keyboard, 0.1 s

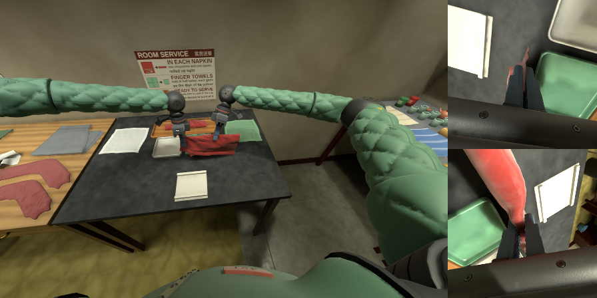R -42 495 550, -30 85 -44, 10 -43 -90, 9. L -197 516 525, 2 98 -18, -11 18 98, 2. Base. Head -7 46. Camera 1432, 0 73 69, 100 0 0

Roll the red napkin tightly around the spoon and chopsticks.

R> x4 B 1 5 0.1
